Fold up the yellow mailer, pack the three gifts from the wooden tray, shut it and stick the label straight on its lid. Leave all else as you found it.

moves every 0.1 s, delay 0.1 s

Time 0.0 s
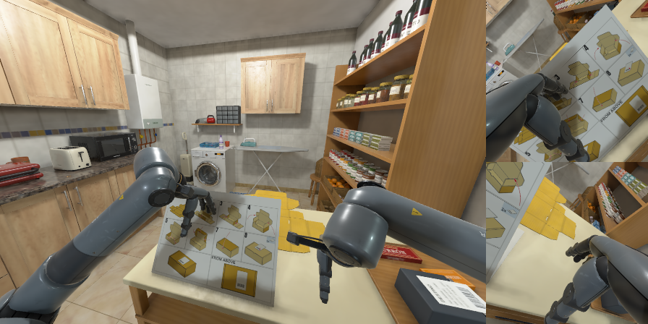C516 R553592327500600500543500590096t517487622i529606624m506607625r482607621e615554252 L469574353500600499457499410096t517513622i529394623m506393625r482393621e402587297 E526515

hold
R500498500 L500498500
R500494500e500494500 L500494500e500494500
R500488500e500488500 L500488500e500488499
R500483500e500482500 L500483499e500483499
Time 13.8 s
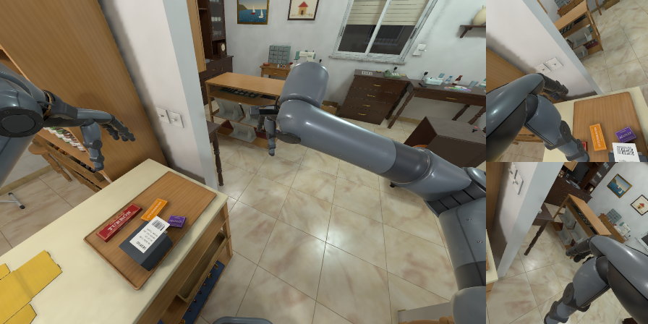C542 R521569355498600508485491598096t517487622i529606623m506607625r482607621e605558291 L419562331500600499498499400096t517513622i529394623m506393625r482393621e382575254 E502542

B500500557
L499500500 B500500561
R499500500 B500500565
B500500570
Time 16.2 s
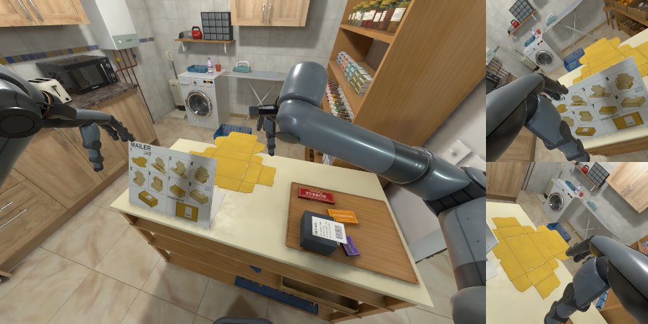C542 R521569355499600508485491598096t517487622i529606623m506607625r482607621e605558291 L419563331500600499498499400096t517513622i529394623m506393625r482393621e382576254 E502542

B500500547
L501500500 B500500542
R501500500 L501500500 B500500536
B500500530
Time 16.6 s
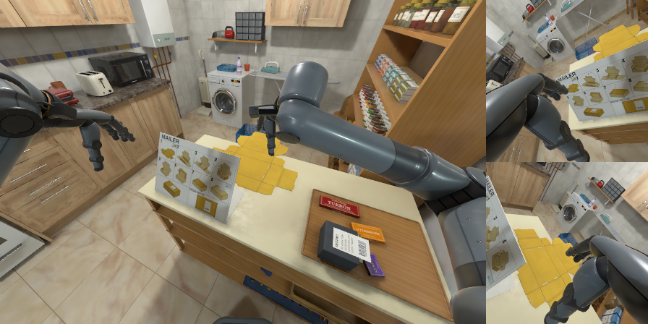C542 R521569355499600508485491598096t517487622i529606623m506607625r482607621e604558291 L419563331500600499498499400096t517513622i529394623m506393625r482393621e382575253 E502542

B500500524
R502500499 L501500500 B500500518
L502500501 B500500512
hold
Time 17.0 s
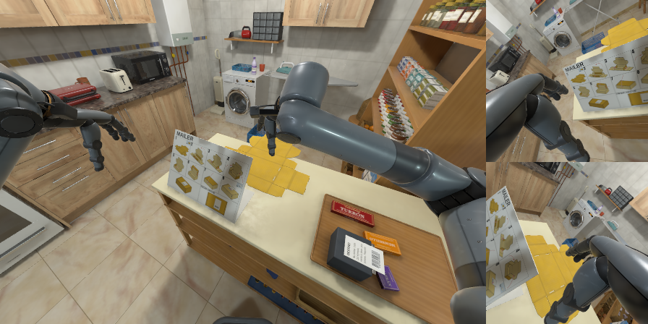C542 R521569355499600508485491598096t517487622i529606623m506607625r482607621e604558292 L419563331500600499498499400096t517513622i529394623m506393625r482393621e381575252 E502542

B505500501
B515500499
B522500499
B518500499
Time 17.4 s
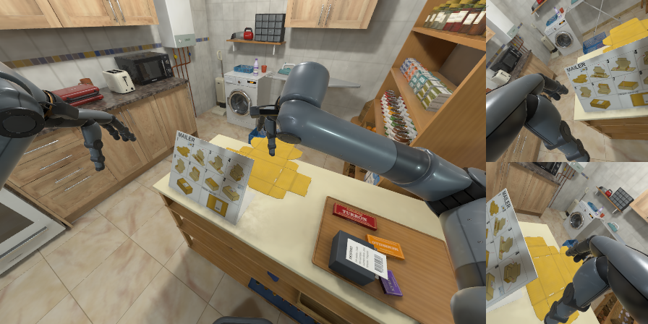C542 R521568355498600509485491598096t517487622i529606623m506607625r482607621e603558293 L419562331500600500498500400096t517513622i529394623m506393625r482393621e381575252 E502542

hold
hold
R500495490
hold
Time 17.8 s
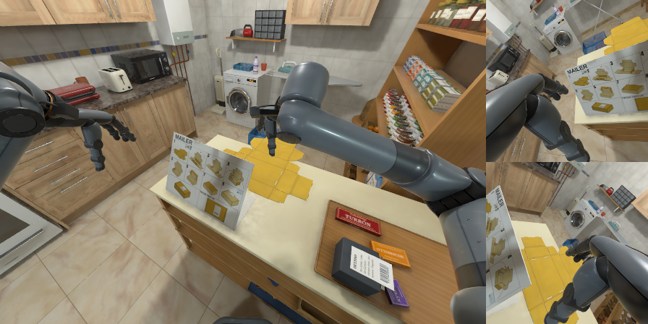C542 R521569355498600508485492599096t517487622i529606623m506607625r482607621e604558292 L419563331500600499498499400096t517513622i529394623m506393625r482393621e381575251 E502542

hold
hold
hold
hold
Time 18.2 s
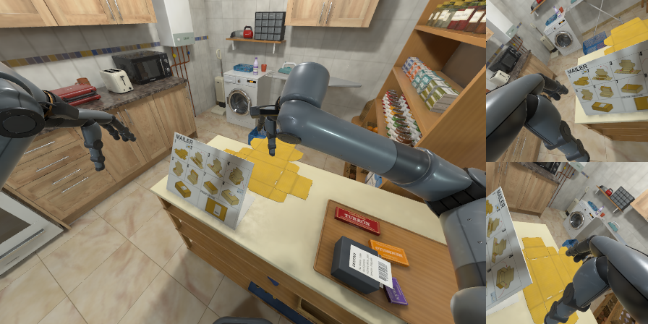C542 R521569355498600508485492598096t517487622i529606623m506607625r482607621e604558292 L419563331500600499498499400096t517513622i529394623m506393625r482393621e381575251 E502542

hold
hold
E493501
E471503
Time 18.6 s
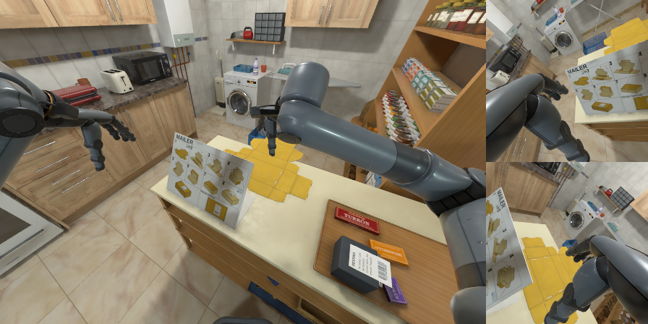C542 R521569355498600509485491598096t517487622i529606623m506607625r482607621e604558293 L419562331500600500498500400096t517513622i529394623m506393625r482393621e381575252 E502542

E440507
E415509
E406510
E420509
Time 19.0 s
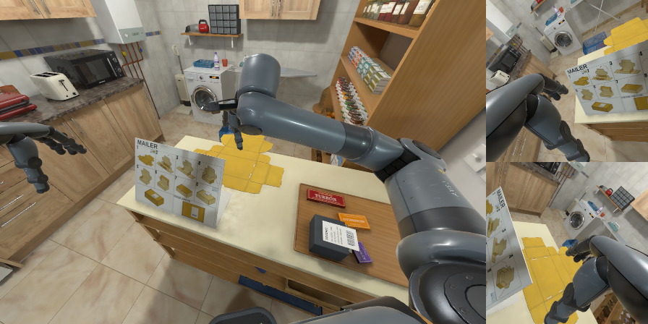C544 R488568355496600508460491591096t517487622i529606623m506607625r482607621e584558316 L396562306500600499523499403096t517513622i529394623m506393625r482393621e379575220 E487544

E449506
hold
hold
hold
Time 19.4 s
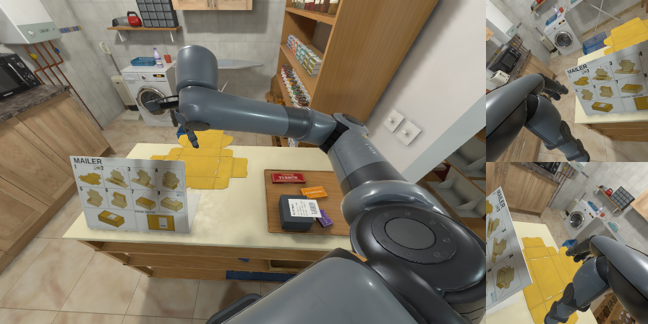C545 R460568349495600507441491580096t517487622i529606623m506607625r482607621e562557332 L381561280500600499545499411096t517513622i529394623m506393625r482393621e384574192 E474545

hold
hold
hold
R479504501497507503500t500503501i500497501m500497500r500497500
R458507501495514506500t500508502i499492501m500491500r501491500
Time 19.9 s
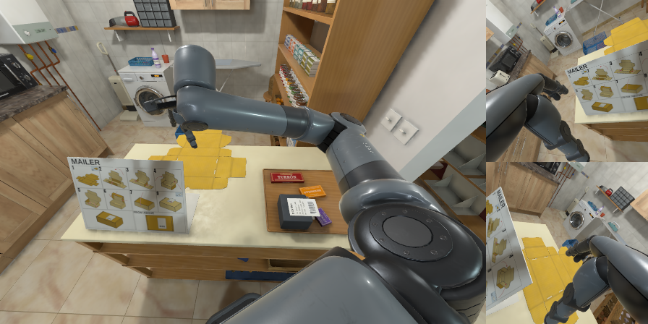C545 R458568349494600506442491581096t517487622i529606623m506607625r482607621e561557333 L380561280500600499545499411096t517513622i529394623m506393625r482393621e384574192 E474545

R448509500494516507500t500511501i499489501m500488500r501488500
R447509499494516507500t500511501i499488500m500488500r501488500
R449509499494516507500t500511500i499489500m500488500r501488500
R451508500494516508500t500511500i499488500m500488500r501488500
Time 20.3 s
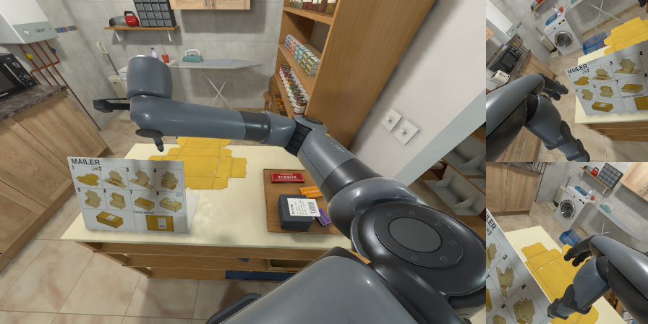C545 R436572348485599499463495593076t517500624i528592625m506593625r483593621e541559333 L381562280500600499545499411096t517513622i529394623m506393625r482393621e385574192 E474545

R452508500494516508500t500511500i500495500m500490500r500495500e454497489
R451508500495516507500t500504500i500495500m500495500r500495500
R450510500495516507500t500503500i500497500m500497500
R452512499495515508500t500502500i500498500m500499500r500497500
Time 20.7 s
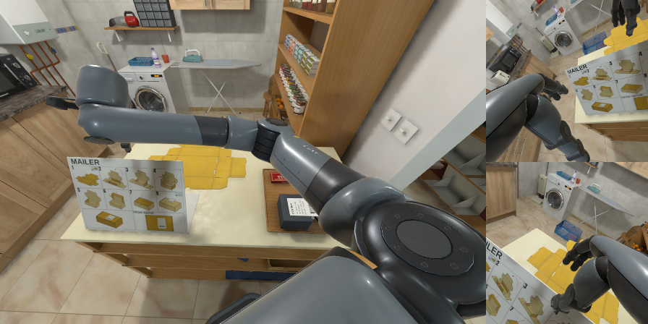C545 R414575348475597495487502599056t517510624i527583625m506582625r484583621e519558328 L380561280500600499545499411096t517513622i529394623m506393625r482393621e384574192 E474545

R461519499496512507500t500513499i500493500m500496500
R472524500497509505500t499500500i500499500m500499500
R486517500499505503500t500498500
hold
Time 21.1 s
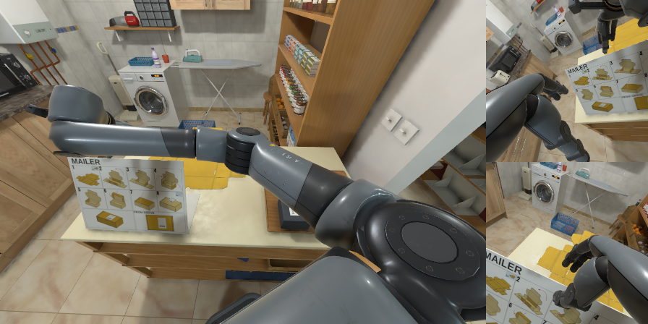C545 R399584347467594494503507600047t517515624i526579625m506580625r484582621e504558319 L380561280500600499545499411096t517513622i529394623m506393625r482393621e385574192 E474545

R501501501500501501500m500501500
hold
R500501500t500503500i500497500m500497500r500497500
R499506500t500505500i500495500m500495500r500495500
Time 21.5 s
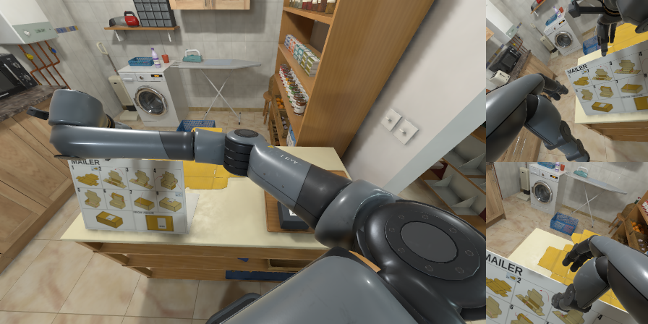C545 R398584348465594495504507600052t517512624i527580625m506581625r484581621e503559318 L380561280500600499545499411096t517513622i529394623m506393625r482393621e384574192 E474545

R500511500t500505500m500495500r500495500
R501514501t500504500i500495500m500495500r500495500
R500514501t500504500i500495500m500495500r500495500
R500514500t500504500i499495500m500495500r500495500e501502501
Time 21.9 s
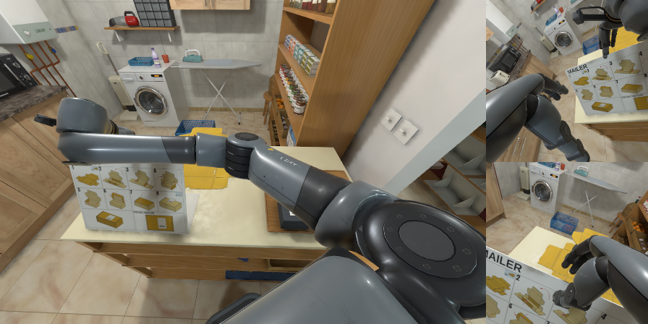C545 R398589348465594495504507600040t517518624i526574625m506574625r485575621e503561318 L380561280500600499545499411096t517513622i529394623m506393625r482393621e384574192 E474545

R500513500t500504500i499495500m500495500r500495500e502502501
R501513501t500505500i499495500m500495500r500495500
R501513500t500505500i499494500m500495500r500495500
R500510500t500505500i499494500m500495500r500495500
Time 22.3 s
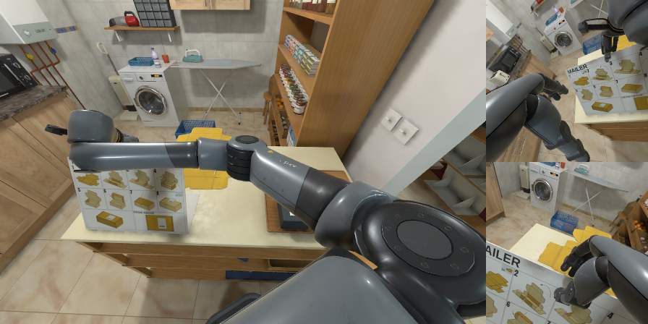C545 R398596348465594495504507600028t517523624i525568625m506568625r485569621e504563318 L380561280500600500545499411096t517513622i529394623m506393625r482393621e384574192 E474545

R500508500t500505500i499494500m500495500r500495500
R500505500t500505500i499494500m500495500r500495500
Rt500505500i499494500m500495500r500495500
Rt500505500i499493500m500495500r500495500
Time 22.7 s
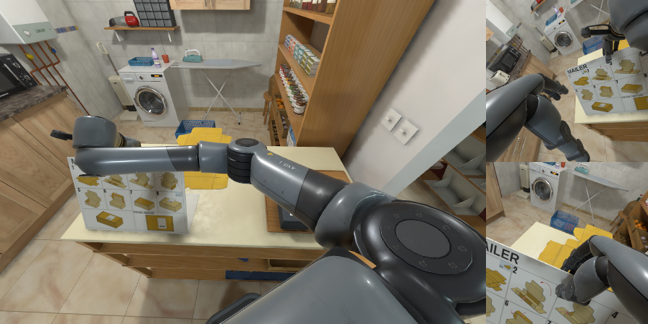C545 R398599348465594495504507600016t517529624i525561625m506561625r486562621e504565317 L380561280500600499545499411096t517513622i529394623m506393625r482393621e384574192 E474545

Rt500505500i500499499m500495500r500494500
Rt500506500m500495500r501494500
Rt500506500m500494500r501494500
Rt500506500m500495500r500495500
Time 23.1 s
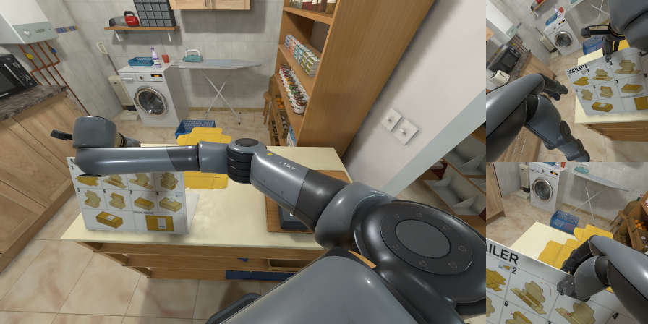C545 R398599348465594495504507600006t517535624i525559625m506556625r487555621e504565317 L380561280500600499545499411096t517513622i529394623m506393625r482393621e384574192 E474545

Rt500506499m500500499
Rt500504498i500498499m500498498
Rt501510496i500495498m500495497r500497499
R500498498t502516494i499491498m500492497r500495498
R500493490t502517493i499492497
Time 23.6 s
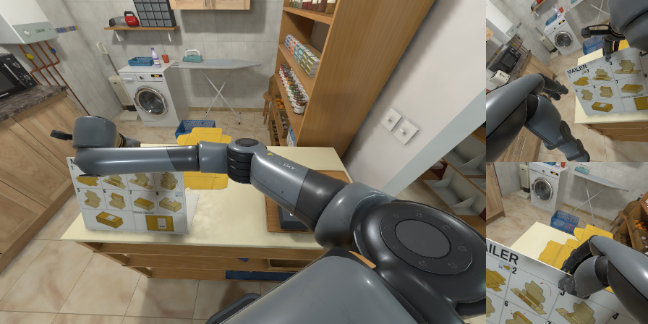C545 R398599348465594495504507600001t517539623i525558624m506554625r487552622e505565317 L380561280500600499545499411096t517513622i529394623m506393625r482393621e384574192 E474545

R500488480
R500483477m500493497
R500478477
R499469480
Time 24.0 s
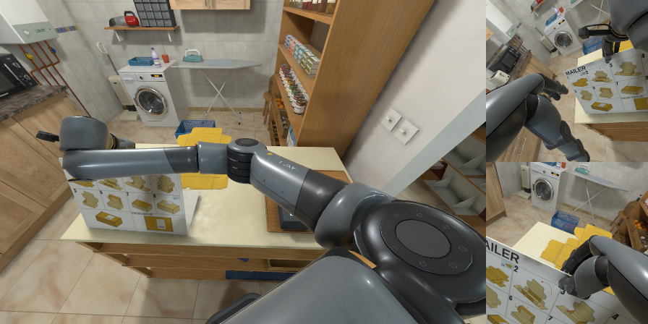C545 R398594341465594495504507600000t517540623i524556623m506553625r487551621e504565317 L380561280500600499545499411096t517513622i529394623m506393625r482393621e384574192 E474545

R501462484e494481501
R506459490e500477505
R513462497e506481508
R525473509500499499500e518491514
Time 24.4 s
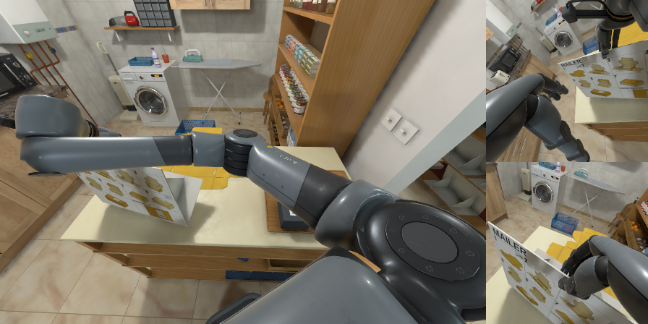C545 R399579334465594495504507600000t517540623i524556623m506552625r487549620e503558318 L380561280501600499545499411096t517513622i529394623m506393625r482393621e385574192 E474545

R536485519e529501519
R544495525
R547498528
R547499528
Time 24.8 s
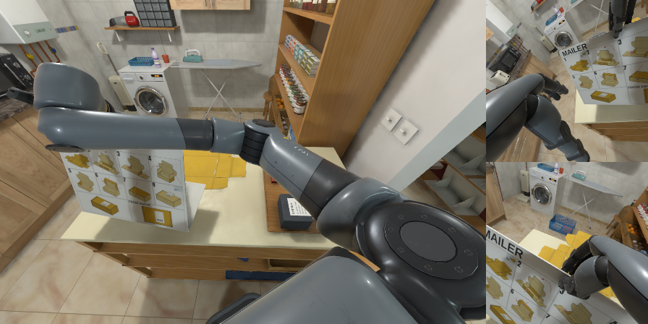C545 R413571341465594495503507600000t518540623i524557623m506552625r487550621e514557326 L380561280501600500545499411096t517513622i529394623m506393625r482393621e385574192 E474545

R547498527500499500500e543509513
R547498526e545505511
R547498526
R546498527
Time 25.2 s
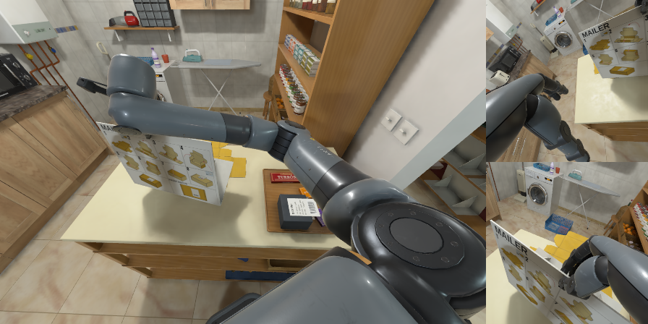C545 R433571353465594494502507600000t518540623i524557623m506552625r487549620e533562332 L380561280501600500545499411096t517513622i529394623m506393625r482393621e384574192 E474545

R546498527
R546498526
R547498527e541501497
R547498527e540499495
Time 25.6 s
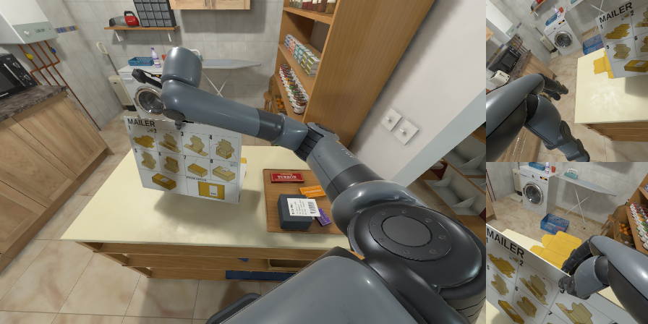C545 R453571365465594494502507600000t518540623i524557623m506552625r487549620e551564332 L380561280501600500545499411096t517513622i529394623m506393625r482393621e384574192 E474545

R547497527e539498493
R546497526e535497492
R545498526500499499500e534497490
R546498526
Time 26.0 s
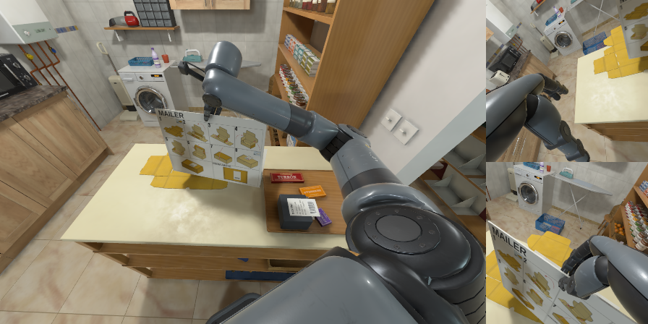C545 R473570378465594494502508600000t518540623i524557623m506552625r487549620e568564330 L380561280501600499545499411096t517513622i529394623m506393625r482393621e384574192 E474545

R547498524
R549498521
R550499519
R551499516501500500500
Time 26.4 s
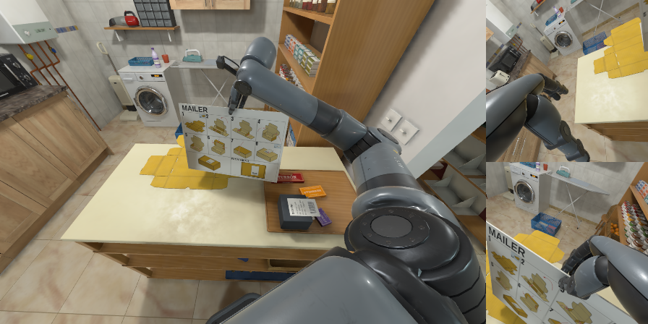C545 R494570388466594493501508600000t518540623i524557623m506552625r487549620e582562324 L380561280501600499545499411096t517513622i529394623m506393625r482393621e384574192 E474545

R551500514
R550500514e527490481
R550500515
R550499515
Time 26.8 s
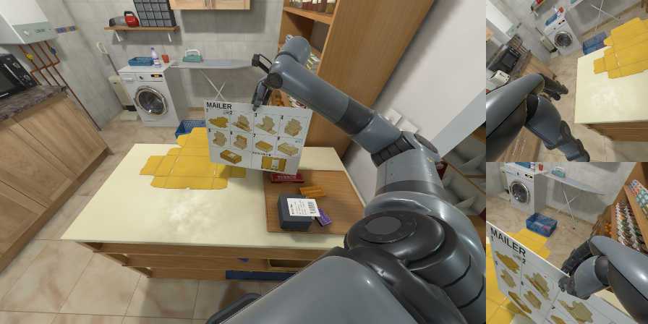C545 R516571396466594494501507600000t518540623i524557623m506552625r487549620e595560316 L380561280501600499545499411096t517513622i529394623m506393625r482393621e384574192 E474545

R551500515
R552500515
R552500514t501515494m500493496
R551499514
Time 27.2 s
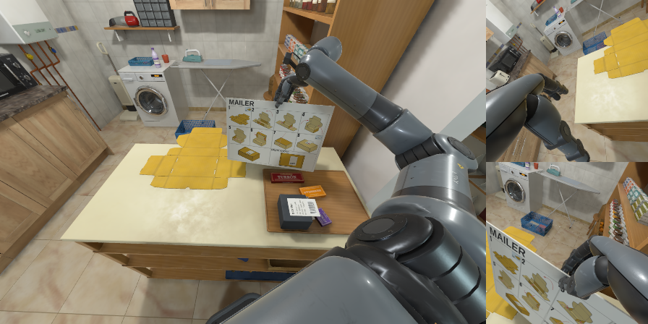C545 R539571403466594493501507600000t518540623i524557623m506552625r487549620e602557310 L380561280501600499545499411096t517513622i529394623m506393625r482393621e384574192 E474545

R550500515
R551500515
R551500514500501499500
R550500514
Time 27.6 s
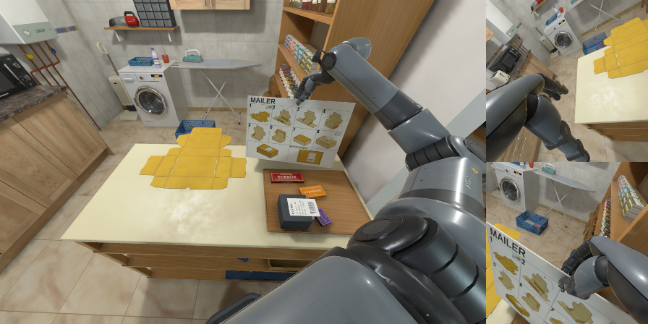C545 R561572410465594493501507600000t518540623i524557623m506552625r487549620e605556307 L380561280500600500545499411096t517513622i529394623m506393625r482393621e384574192 E474545

R546502513
R534507510
R522512507
R511516503
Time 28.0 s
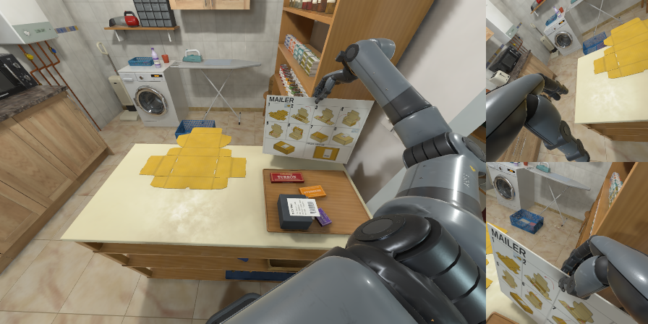C545 R581573416466594493501508600000t518540623i524557623m506552625r487549620e603555309 L380561280500600500545499411096t517513622i529394623m506393625r482393621e384574192 E474545

R503519500
R500521499
R500519500e502507495
R500511500e502501497
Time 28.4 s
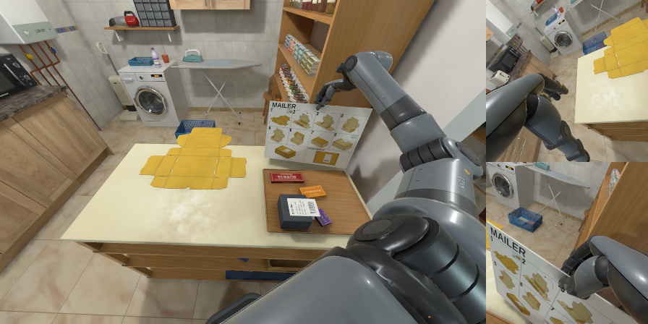C545 R584582417466594493501508600000t518540623i524557623m506552624r487549620e603559308 L380561280500600499545499411096t517513622i529394623m506393625r482393621e384574192 E474545

R499503499
hold
hold
hold
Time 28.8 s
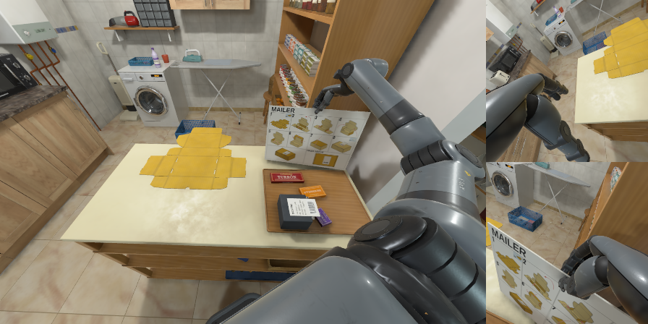C545 R583585416466594493501508600000t518540623i524557623m506552624r487549620e604559307 L380561280500600499545499411096t517513622i529394623m506393625r482393621e384574191 E474545

hold
R501499500501497500500
R500499500501494500500
R499499500500493500500
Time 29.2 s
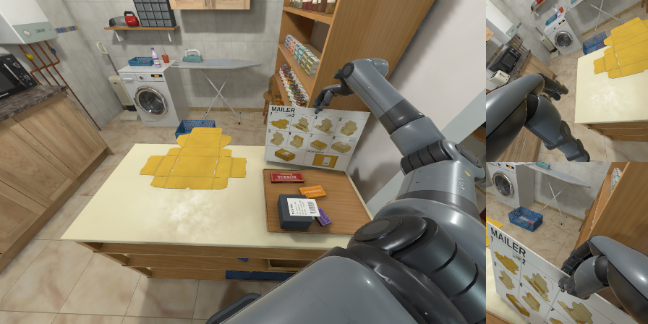C545 R584585417466594493499507600000t518540623i524557623m506552624r487549620e604559308 L380561280500600499545499411096t517513622i529394623m506393625r482393621e384574192 E474545

R499499500500493500500
R500501500500494500500
R500504499500496500500
R500506499500498500500
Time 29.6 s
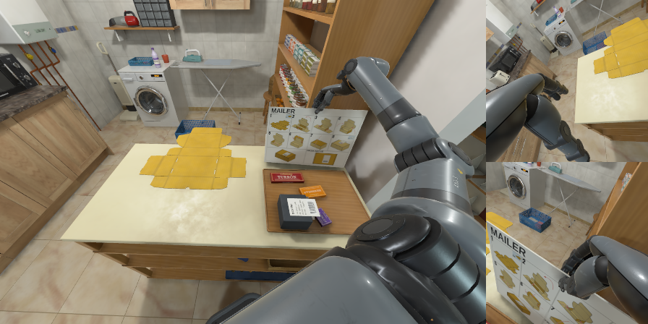C545 R584586417467594490489507599000t518540623i524557623m506552624r487549620e602560310 L380561280500600499545499411096t517513622i529394623m506393625r482393621e384574192 E474545

R501508500
R501508502
R500507505501500500500
R499506509502500500500
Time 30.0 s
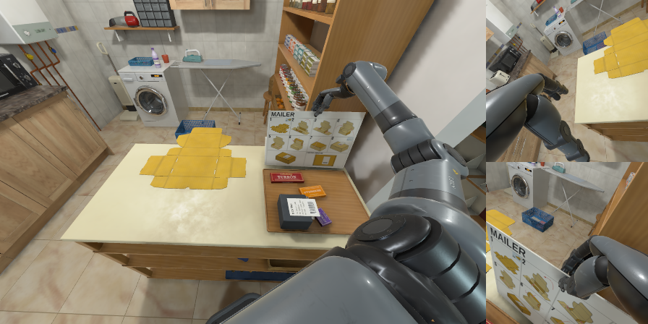C545 R584590417467594489487507599000t518540623i524557623m506552624r487549620e601561311 L380561280500600499545499411096t517513622i529394623m506393625r482393621e384574192 E474545

R500505513502500500500
R500505515502500500500
R500505516503500500500
R500505515503500500500
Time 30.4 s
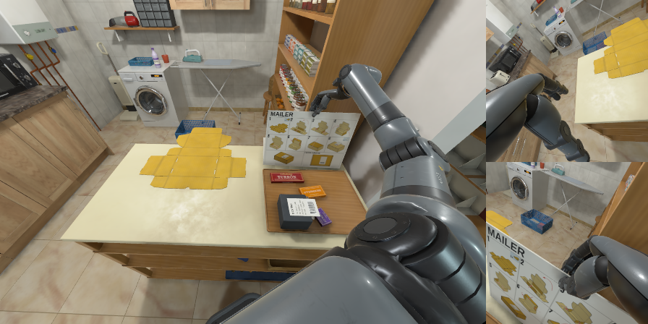C545 R584592423466594492487504599000t518540623i524557623m506552624r487549620e596562315 L380561280500600499545499411096t517513622i529394623m506393625r482393621e384574192 E474545

R500506514
R500506513502500500500
R501507513502501500500
R501508513502501500500
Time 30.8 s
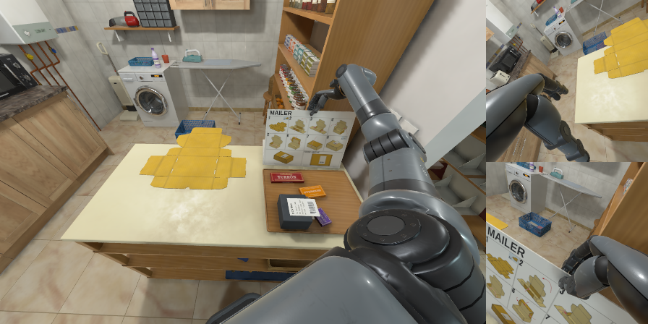C545 R584594429466594495487501599000t518541623i525558624m506552624r487549620e589561321 L380561280500600500545499411096t517513622i529394623m506393625r482393621e384574192 E474545

R500507512502500500500t500514495i499490497r499500500
R500505507
hold
hold
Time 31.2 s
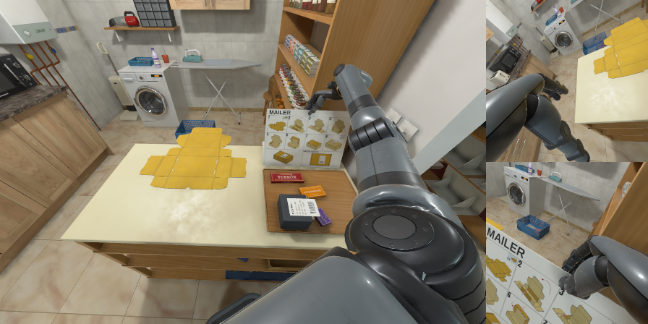C545 R584596434465594497487498599000t518541623i525559624m506552625r487549620e580557326 L380561280500600499545499411096t517513622i529394623m506393625r482393621e384574192 E474545

hold
R500503500t500507498i500495498m500496498
R500504500t500499500i500499500m500499500
R500505500i500501500m500501500r500501500
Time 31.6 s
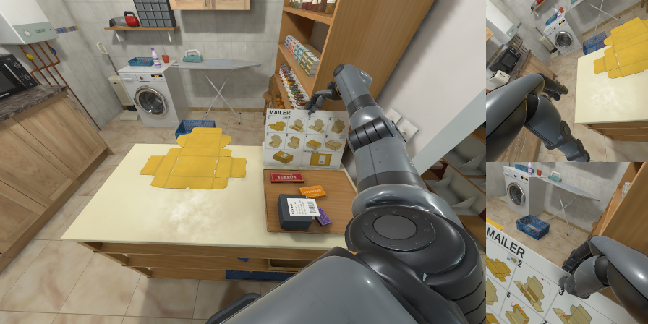C545 R584597434465594497487498599000t518541623i525559624m506553625r487549620e580557327 L380561280500600500545499411096t517513622i529394623m506393625r482393621e384574192 E474545

R500505499t500498500i500501500m500501500r500502500
R500504499t500498500i500502500m500502500r500503500
R501502500t500497500i500502500m500503500r500503500
R500501500t499490500i501508499m500512499r499511500
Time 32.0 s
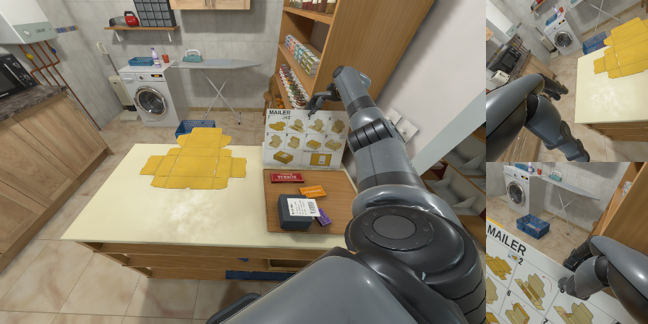C545 R584598434466594497487499599003t518539623i525562625m506555625r487551620e581558326 L380561280500600499545499411096t517513622i529394623m506393625r482393621e384574192 E474545

Rt499485501i501515499m500517499r499515500
Rt499481501i502521499m500517500r498518500
Rt500481500i502524498m500516500r498518501
R500500500t500481500i502525497m500517500r498520501
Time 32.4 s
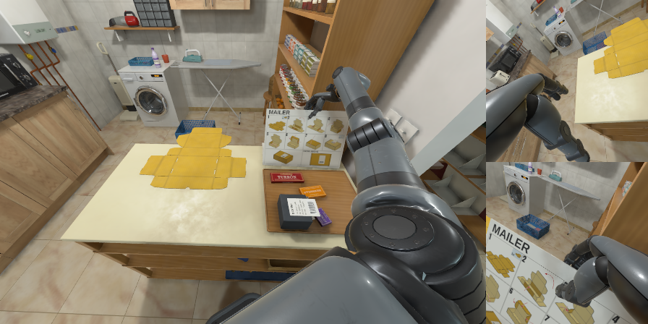C545 R584599434466594497487499599034t517524624i526578624m506572625r486567620e580558326 L380561280500600499545499411096t517513622i529394623m506393625r482393621e384574192 E474545

Rt500481500i502521498m500515500r499517501
R500497499t500486500i501507501m500515499r499516500
R500494500501500500500i500496503m500509500r499510499
R500487500502500500500i499491503m500504500
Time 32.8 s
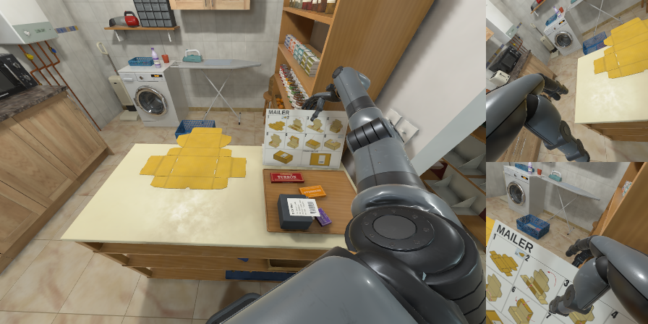C545 R584598434466594497487498599080t517502624i529604622m506591625r484590622e580558326 L380561280500600499545499411096t517513622i529394623m506393625r482393621e384574192 E474545

R500479501503500500500
R501474501504500500500t500499500i500497500
R500474501505500501500
R500484500
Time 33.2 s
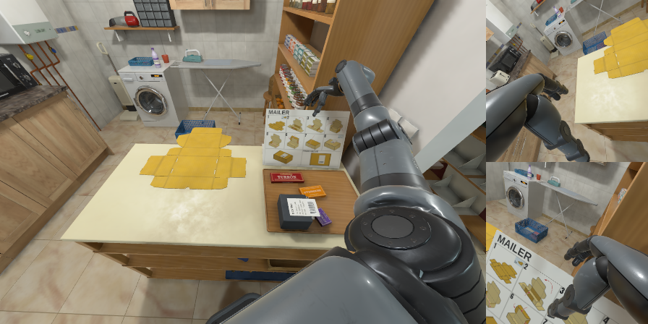C545 R584590435466594501487494599081t517498624i528596625m506596625r483595621e584557324 L380561280500600499545499411096t517513622i529394623m506393625r482393621e384574192 E474545

hold
hold
hold
hold
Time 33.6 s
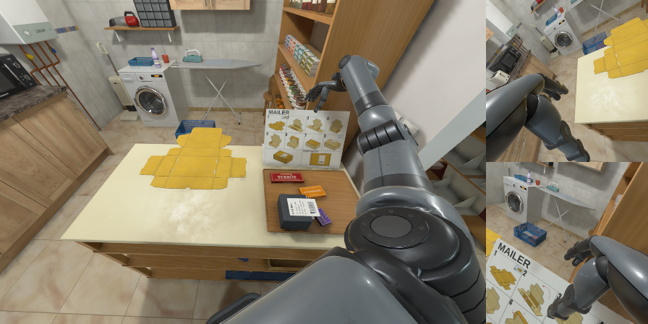C545 R584586435465594504487491599081t517498624i528595625m506596625r483595621e585557324 L380561280500600499545499411096t517513622i529394623m506393625r482393621e384574192 E474545

R500497486 L502505502500502500500e501500495
R500494471 L504511505501503500500e502497491
R500494463 L505512505501504500500e502497489
R499495457e539512458 L506514505501505500500
